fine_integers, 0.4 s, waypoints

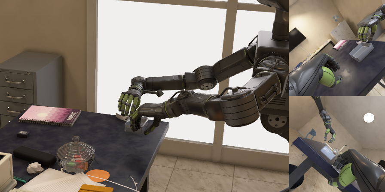R 563 0 4, 6 73 -69, -12 69 72, 36, tips 15 7 125, 21 60 126, 4 57 126, -12 59 121, -27 61 109. L 456 240 64, 36 -9 -93, -90 23 -37, 19, tips 15 -30 124, 21 -64 125, 4 -64 126, -12 -64 121, -27 -66 109. Camera 130 1742 756, 20 -92 -35, -97 -23 4
56296,48,429,-1265,27919,11979,3623,1549,714,12475,2126,5951,12559,399,5723,12619,-1230,5865,12149,-2746,6062,10934,45611,23961,6416,-17573,22761,-4398,1924,1517,-2976,12407,2060,-6367,12533,387,-6433,12564,-1249,-6418,12144,-2749,-6613,10947

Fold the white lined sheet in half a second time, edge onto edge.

56122,-413,78,-1762,27098,13605,3590,1541,700,12474,2079,5981,12593,404,5611,12565,-1233,5881,12156,-2764,6132,10961,45625,23973,6404,-17569,22755,-4394,1944,1534,-2885,12497,2050,-6440,12546,387,-6427,12567,-1247,-6423,12141,-2743,-6622,10946
